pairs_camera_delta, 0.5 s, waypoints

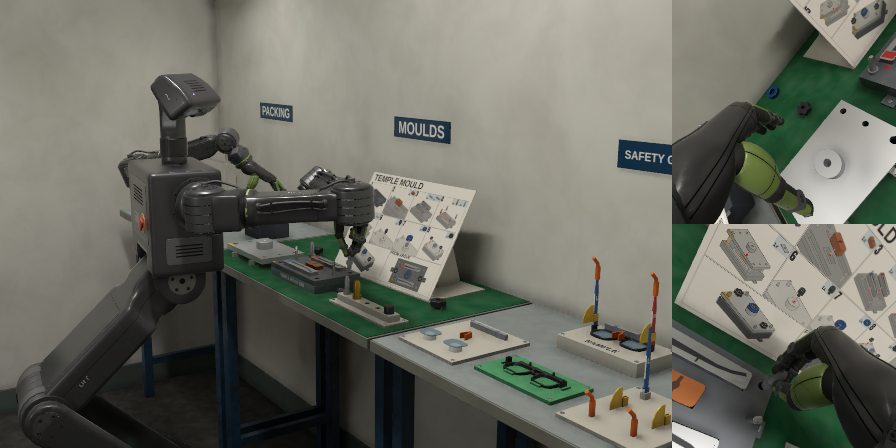R 35 72 2134, 1 98 21, 86 -12 50, 0, tips 15 39 124, 24 58 126, 6 50 124, -10 43 56, -22 42 51. L -217 -57 2450, 0 98 20, -98 4 -20, 96, tips 15 12 123, 21 -104 125, 4 -106 125, -12 -107 122, -28 -104 102. Base. Camera 600, -1 -98 -20

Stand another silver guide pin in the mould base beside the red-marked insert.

R: position x=-1 y=+8 z=+0 rotation rx=+3.1 ry=+0.2 rz=-1.4 grip=-1 thumb thumb_x=+2 thumb_y=+10 thumb_z=-3 index index_x=-2 index_y=-10 index_z=-4 middle middle_x=+0 middle_y=+2 middle_z=+1 ring ring_x=-1 ring_y=+0 ring_z=-1 little little_x=+1 little_y=-1 little_z=+1 | L: position x=+0 y=+0 z=+0 thumb thumb_x=+0 thumb_y=+0 thumb_z=+0 index index_x=+0 index_y=-1 index_z=+0 middle middle_x=+0 middle_y=+0 middle_z=+0 ring ring_x=+0 ring_y=+0 ring_z=+0 little little_x=+1 little_y=+1 little_z=+0 | base forward=+0 left=+0 turn_left=+0.0
